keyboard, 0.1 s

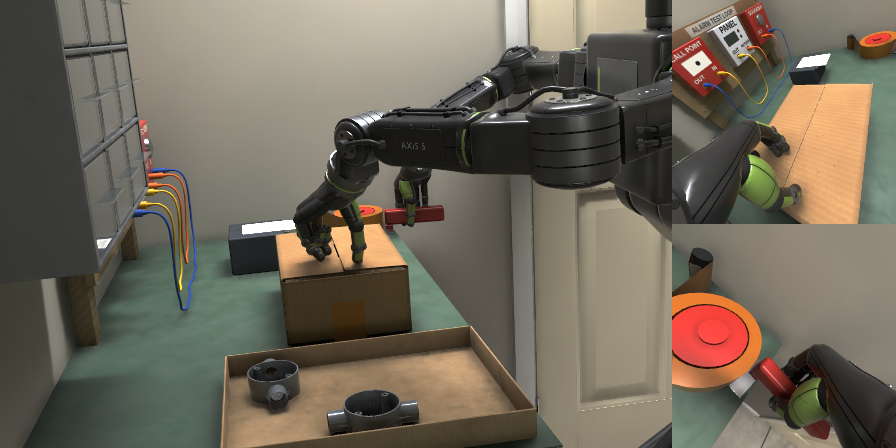R 128 431 1692, 3 99 -10, -23 10 97, 15, tips 18 30 124, 22 62 126, 3 59 124, -12 55 121, -27 56 109. L -22 329 1124, 13 97 19, 79 1 -61, 47, tips 15 -16 124, 23 -78 125, 6 -79 125, -10 -40 66, -22 -39 60. Base. Camera 450, -2 24 97, 100 8 0

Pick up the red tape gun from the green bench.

R> r1 x14
